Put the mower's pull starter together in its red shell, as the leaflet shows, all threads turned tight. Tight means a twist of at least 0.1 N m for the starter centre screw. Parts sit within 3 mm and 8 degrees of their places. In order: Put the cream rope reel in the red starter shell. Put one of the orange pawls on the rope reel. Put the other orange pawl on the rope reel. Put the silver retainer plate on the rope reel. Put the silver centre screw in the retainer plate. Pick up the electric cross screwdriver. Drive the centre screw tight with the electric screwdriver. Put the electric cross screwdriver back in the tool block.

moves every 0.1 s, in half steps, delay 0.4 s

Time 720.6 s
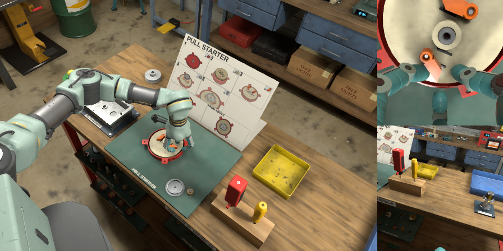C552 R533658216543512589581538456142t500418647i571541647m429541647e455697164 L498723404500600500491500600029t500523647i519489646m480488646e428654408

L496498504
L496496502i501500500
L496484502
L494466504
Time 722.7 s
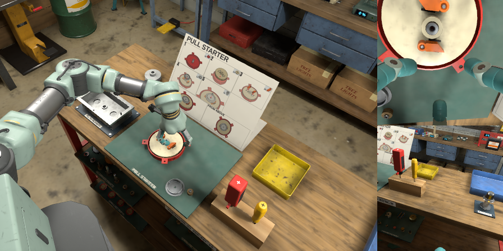C552 R533658216543512589581538456142t500418647i571541647m429541647e455697164 L495711400516598508520489597060t500539647i533481647m467481646e417648412

L490510418518562501500
L490516418518562503500
L490522422516558505500
L491524430516554505500
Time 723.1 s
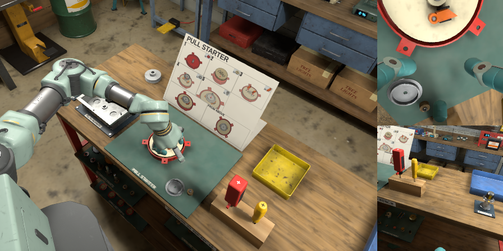C552 R533658216543512589581538456142t500418647i571541647m429541647e455697164 L494710386525596511555476580061t500539647i533481647m467481646e418648412

L491520444512544505500
L494516458508532504500
L495508476504518502500
hold
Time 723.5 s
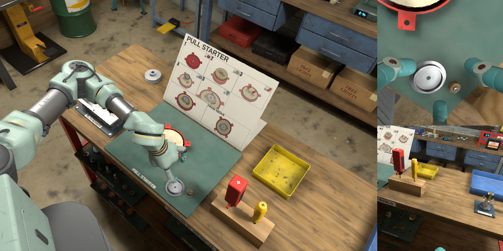C552 R533658216543512589581538456142t500418647i571541647m429541647e455697164 L493714371528595512581470550061t500539647i533481647m467481646e425649410

hold
hold
hold
hold
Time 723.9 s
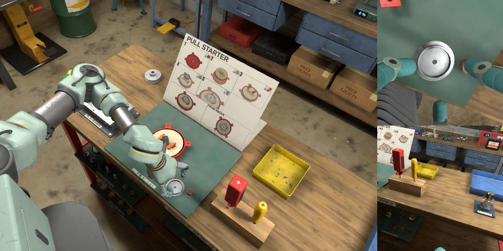C552 R533658216543512589581538456142t500418647i571541647m429541647e455697164 L492717364528595512590470533061t500539647i533481647m467481646e429650409

L500504502498500506500e510494498
L504512504495500514500
L508518508491500522500
L510524510487500527500
L510526510487500529500
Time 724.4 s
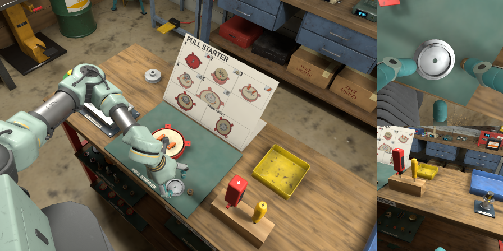C552 R533658216543512589581538456142t500418647i571541647m429541647e455697164 L492717364527596511590471533061t500539647i533481647m467481646e429650409

L508526510487500529500
L506528506491500522500
L504530504493500514500
L500528502
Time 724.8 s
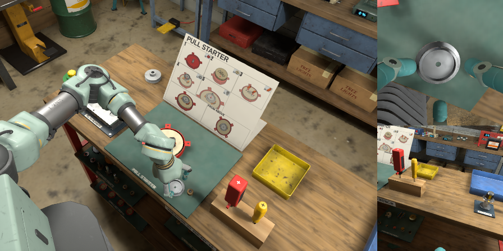C552 R533658216543512589581538456142t500418647i571541647m429541647e455697164 L494722365511599505593488534061t500539647i533481647m467481646e434650407

L498522502
L496512500
hold
L498500500
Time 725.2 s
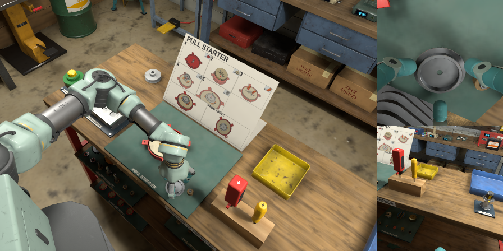C552 R533658216543512589581538456142t500418647i571541647m429541647e455697164 L495727366500600500594500534061t500539647i533481647m467481646e438652405

hold
hold
Lt500495500i497502500m503502500
L498500500t500494500i496503500m504503500
Lt500494500
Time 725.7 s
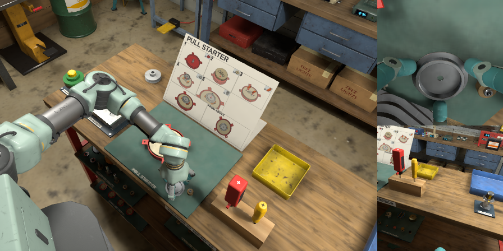C552 R533658215543512589581538456142t500418647i571541647m429541647e455697164 L495729366500600500594500534061t500539647i533481646m467481646e438654405

L498502500i496502500m504502500
Lt500496499i496502499m504503499
Lt500493498i492505498m509505498
Lt500493497i491505497m509505497
L496500500t500492498i491505498
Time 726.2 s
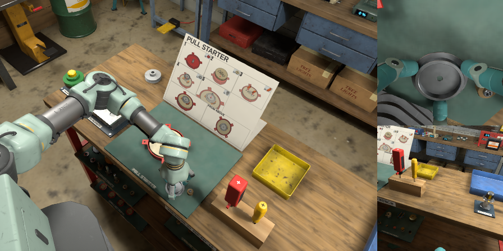C552 R533658215543512589581538456142t500418647i571541647m429541647e455697164 L495729366500600500594500534054t500534647i531482647m469482647e438654404

L496486502
L496468502
L496442508t500493498m510506497
L493428518
L488436551
L480454581
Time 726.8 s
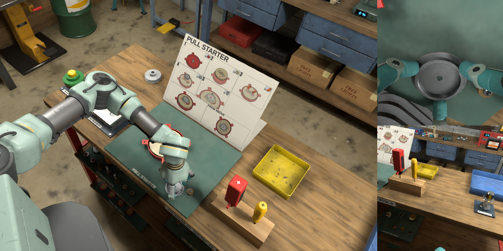C552 R533658216543512589581538456142t500418647i571541647m429541647e455697164 L494728366500600500594500534052t500532647i530482647m470482646e438652405

L477474603
L475484609
L473494611
L473498611
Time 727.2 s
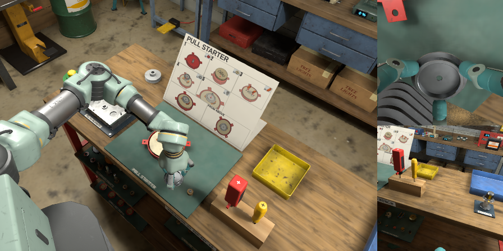C552 R533658215543512589581538456142t500418647i571541647m429541647e455697164 L493717374500600500594500534052t500532647i530482647m470482646e432645409

L475502601i490505497m509506497
L480504591502500500500
L483506571
L486506553
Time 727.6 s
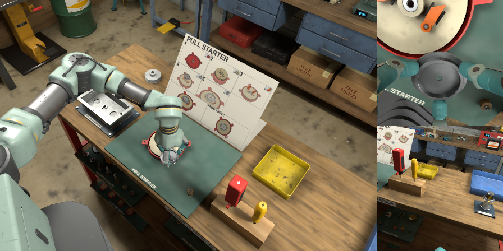C552 R533658216543512589581538456142t500418647i571541647m429541647e455697164 L488716394500600499594500534052t500532647i530482647m470482646e422642412

L491502528
hold
L498496502
hold
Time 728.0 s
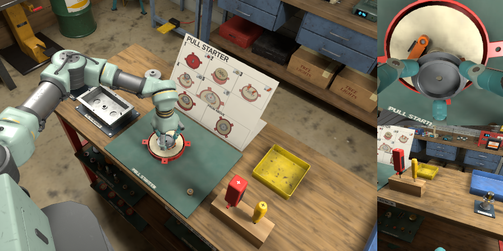C552 R533658216543512589581538456142t500418647i571541647m429541647e455697164 L485717409500600500594500534052t500532647i530482647m470482646e417642413

hold
L502504498502500502500
L504512498
L502516498502500502500i489504497
L500512498
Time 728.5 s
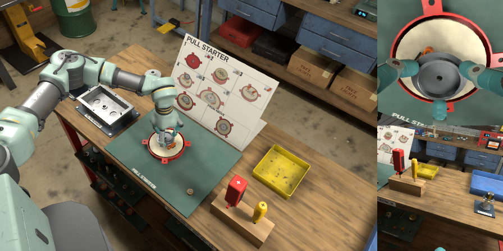C552 R533658216543512589581538456142t500418647i571541647m429541647e455697164 L485717410500600500594500534052t500532647i530482647m470482646e417642413

L498506498
hold
hold
hold
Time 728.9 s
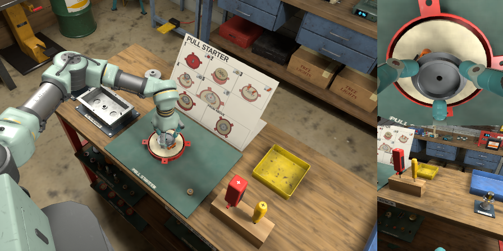C552 R533658216543512589581538456142t500418647i571541647m429541647e455697164 L486720410499600501594501534052t500532647i530482647m470482646e418643413

Lt500497500i495502499m505503499
Lt500501500i500501500m501500500
Lt500502500i501499500m499499500
Lt500503500i503498500m497498500
Lt500504500i504498500m496498500
Lt500504500
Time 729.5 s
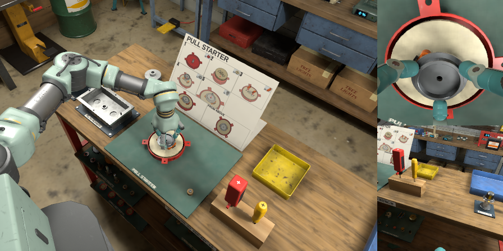C552 R533658216543512589581538456142t500418647i571541647m429541647e455697164 L486720410499600501594501534053t500532647i530482647m469482647e418643413

Lt500504500i502500500m499500500
hold
L498490498
L498474498
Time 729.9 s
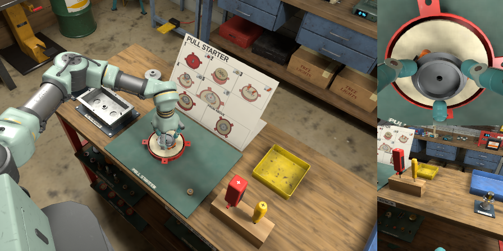C552 R533658216543512589581538456142t500418647i571541647m429541647e455697164 L486720410499600501594501534060t500536647i533480647m467480647e418643413

L498462500
L498458500
L498466498
L498480498
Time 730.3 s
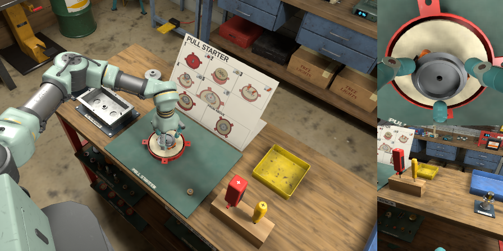C552 R533658216543512589581538456142t500418647i571541647m429541647e455697164 L486719410499600501594501534063t500539647i534480647m466480647e418642413

hold
hold
hold
Lt500502501i502499501m498499501
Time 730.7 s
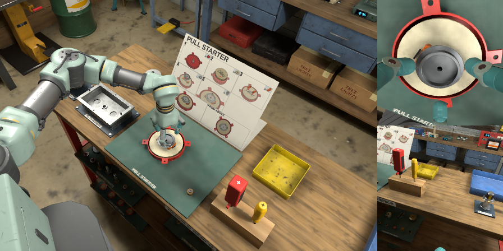C552 R533658216543512589581538456142t500418647i571541647m429541647e455697164 L486713410499600501594500534063t500539647i534480647m466480647e417639413

Lt500512503i511494503m489494503
Lt500527503i524487503m476486503
Lt500534501i531482500m468482500
Lt500531497i528484497m473484497
Lt500518496i517490496
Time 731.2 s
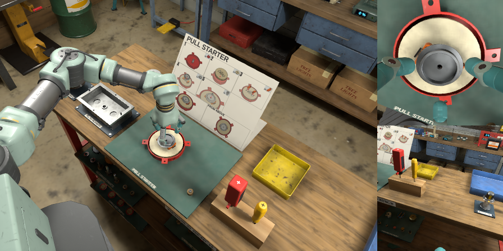C552 R533658216543512589581538456142t500418647i571541647m429541647e455697164 L486713410499600501594501534068t500542648i536479648m463479648e418639413

Lt500509497
hold
hold
hold
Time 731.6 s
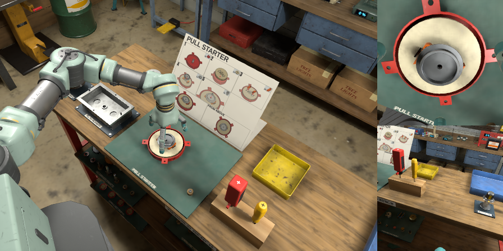C552 R533658216543512589581538456142t500418647i571541647m429541647e455697164 L486713410499600501594501534142t500579648i569460648m432460648e418639413

L500496494502498498500t500488500i493504500m507504500
L502496490502498496500t500487500i490506500m510506500
L503494486504496494500t500488500i490506500m509506500
L505494484504496494500t500493499i491505499m509505499
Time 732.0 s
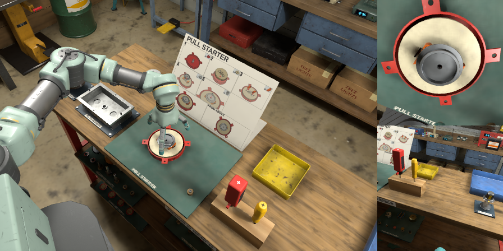C552 R533658216543512589581538456142t500418647i571541647m429541647e455697164 L486713410499600501594501534142t500583646i571459647m430459647e418639413

L507492480506494492500t500494500i491505500m509505500
L507492476506494492500t500495500i490506500m509505500
L509492474506494490500t500494500i490506500m510506500
L509492470506494490500t500493500i490506500m510506500
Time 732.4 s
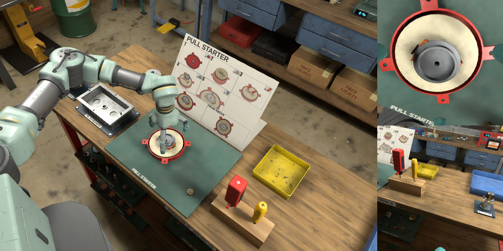C552 R533658216543512589581538456142t500418647i571541647m429541647e455697164 L487712408502600503593497536121t500568647i559466647m441466647e417640414

L510492465505492488500t500493500i490506500m509506500
L512492461505492488500t500492500i490506499m510506499
L514494459505490488500t500492500i490506496m510506496
L516496457503490488500t500492500i490506491m511506492
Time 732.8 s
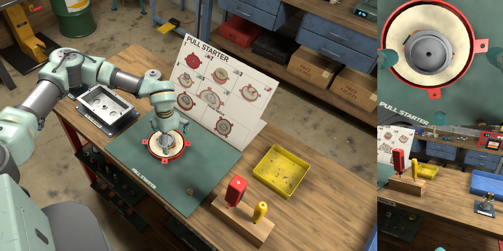C552 R533658216543512589581538456142t500418647i571541647m429541647e455697164 L489711403507599507591490540098t500561647i548472647m452472647e417640414

L516500455504490490500t500492500i488507487m511506487
L516502455502490490500t500489495i490506489m510506489
L516504455500490492500t500488492i490505494m509505493e528508493
L516504457498490492500t500488489i491505498m509505497
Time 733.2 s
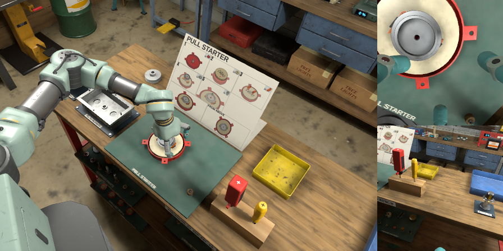C552 R533658216543512589581538456142t500418647i571541647m429541647e455697164 L492710396514598511588482545073t500551647i535480643m464480643e418642413

L516506457498490494500t500487490i489506500m511506500
L514508457498490494500t500490493i491506500m510506500
L516508457498490494500t500492497i496503500m504502500
L516508457496490496500t500495499i497502499m504502499
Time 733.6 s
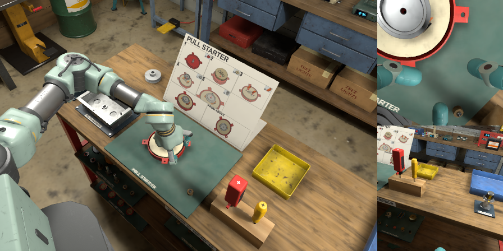C552 R533658216543512589581538456142t500418647i571541647m429541647e455697164 L495711388519597513584477550045t500537639i523486633m476486633e422643412

L516510457496490498500t500495500i498501500m502501500
L516510459494490500500t500496500
L516512459494490502500t500493500
L516512461494490504500t500494500
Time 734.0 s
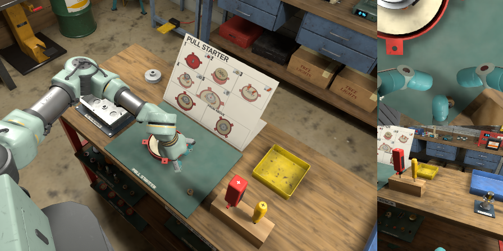C552 R533658216543512589581538456142t500418647i571541647m429541647e455697164 L499713381521597512579475556026t500526633i516491633m484491633e427646410

L514516461492490508500t500495500
L514516465492492510500t500499499i498501498m502501498
L513516469493492512500t500498498i495502497m505503497
L511514471493494512500t500498500i500499500m500501500
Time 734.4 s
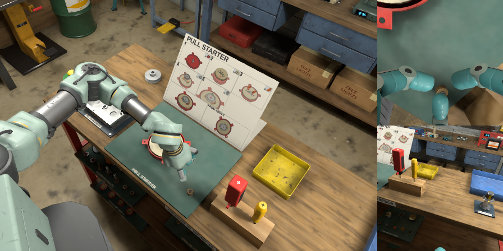C552 R533658216543512589581538456142t500418647i571541647m429541647e455697164 L502716373519598510576479561018t500519633i514492633m486492633e434649407

L509512474493494512500m499499501
L509512476492494510500i503499502
L507512480494494510500
L507510482494496510500
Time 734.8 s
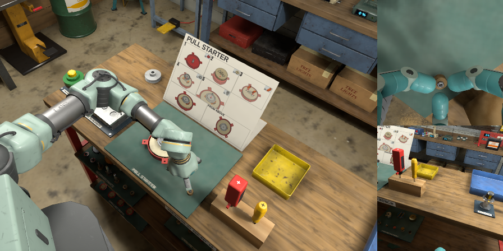C552 R533658216543512589581538456142t500418647i571541647m429541647e455697164 L505719367512599506574487566012t500517631i511493631m489494631e441651404

L505508486494496508500
L505506486496496506500
L504506490496496504500
L502504490498498504500
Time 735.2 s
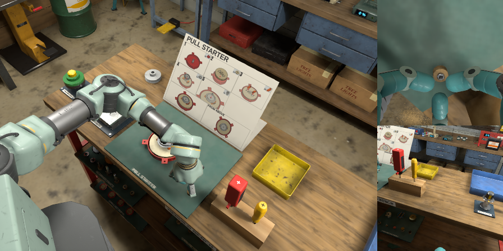C552 R533658215543512589581538456142t500418647i571541647m429541647e455697164 L506722363504600503572495569015t500516633i514492633m487492632e446653400

L500502496
hold
hold
hold
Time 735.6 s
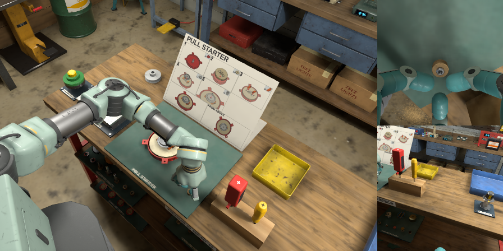C552 R533658215543512589581538456142t500418647i571541647m429541647e455697164 L508723360501600500571499571015t500516633i514492633m487492632e449654398

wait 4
L496512504498500500500
L496524508
L496528508
L496522506
L496516502
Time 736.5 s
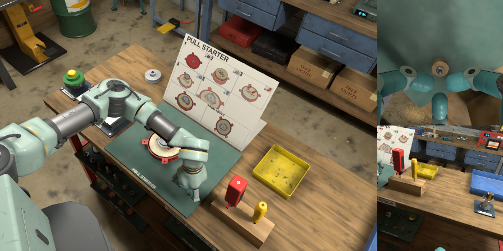C552 R533658215543512589581538456142t500418647i571541647m429541647e455697164 L508724360500600500571500571015t500516633i514492633m487492632e449655398

L496512500
L498506500
hold
hold
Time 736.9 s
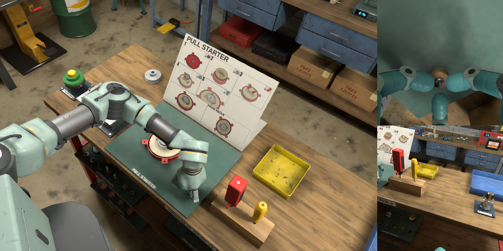C552 R533658216543512589581538456142t500418647i571541647m429541647e455697164 L507729361500600500571501571015t500516633i514492633m487492632e448657398

hold
Lt500495500i495502500m504503500
hold
Lt500495500i495503500
Lt500495500i495503500m504502500
Lt500495500i495503500m504502500
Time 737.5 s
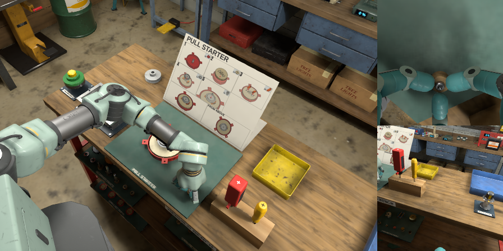C552 R533658215543512589581538456142t500418647i571541647m429541647e455697164 L508730361500600500571500571015t500516633i514492633m487492632e448658397

Lt500500499i499501498m501500499
Lt500498497i496503495m504502496
Lt500497496i495503495m505503495
hold
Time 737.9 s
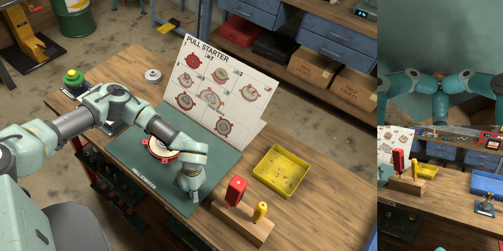C552 R533658215543512589581538456142t500418647i571541647m429541647e455697164 L508730361500600500571500571005t500510633i509495634m490494633e448658397

Lt500497498i495502497
L498494500
L498486500
L498470500
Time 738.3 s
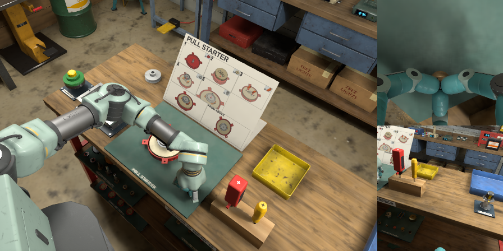C552 R533658215543512589581538456142t500418647i571541647m429541647e455697164 L508730361500600500571500571005t500510632i509495632m491494632e448658397

L498450502t500498499i497501498m503502498
L491438514500492500500
L480436539500480500500
L469448563500468500500
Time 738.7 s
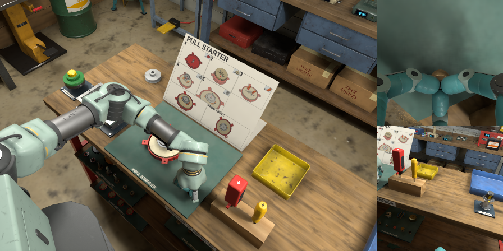C552 R533658215543512589581538456142t500418647i571541647m429541647e455697164 L508728361500600500571500571005t500510632i509495633m491494632e448657398

L462466580500460500500
L458482586500456500500
L458490586500456500500
L458494586500456500500
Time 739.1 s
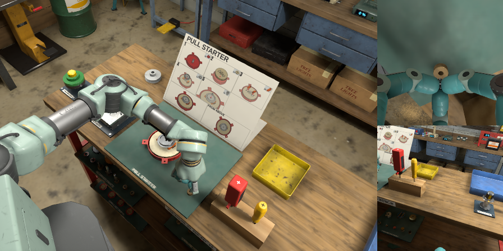C552 R533658215543512589581538456142t500418647i571541647m429541647e455697164 L505717367500600500563500578005t500510633i509495633m490495633e444651402

L460496586500456502500
L460498586500456502500
L460502586500456500500
L460508584502456500500
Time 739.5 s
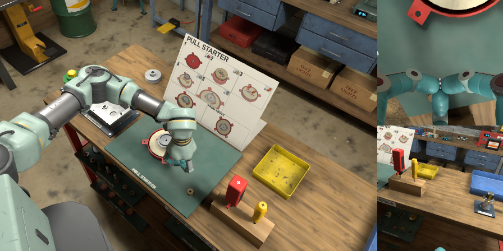C552 R533658216543512589581538456142t500418647i571541647m429541647e455697164 L498715382500600500539500592005t500510633i509495633m490495633e432649408

L460512582502458500500
L465514572502464500500
L472510555500472500500
L482506535500482500500
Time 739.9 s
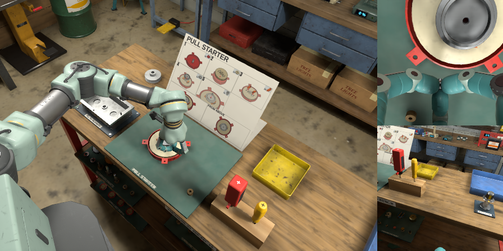C552 R533658216543512589581538456142t500418647i571541647m429541647e455697164 L491716398500600500512500599005t500510633i509495633m490495633e422649411

L491502516
hold
hold
hold
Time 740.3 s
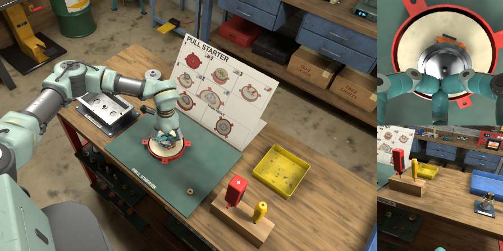C552 R533658216543512589581538456142t500418647i571541647m429541647e455697164 L486718409500600500493500600005t500510633i509495633m490495633e416650412

hold
Li497500499m503503497
hold
hold
hold
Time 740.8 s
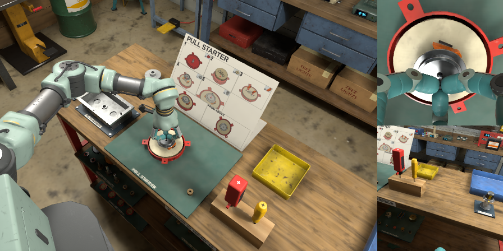C552 R533658216543512589581538456142t500418647i571541647m429541647e455697164 L485718410500600500491500600005t500510633i509495633m490495633e416650412

L500504498500498498500
L500510496
L498512498
L498510498
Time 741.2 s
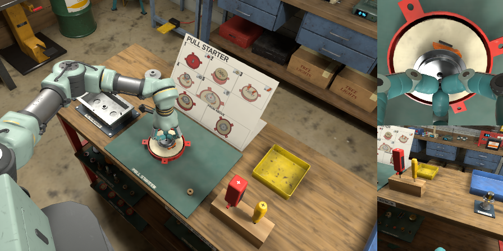C552 R533658216543512589581538456142t500418647i571541647m429541647e455697164 L485718410500600500492500600005t500510633i509494633m490495632e416650412

L498508500
L498508498t500498498i498502498m503502498
L498504500
Lt500497498i497503498
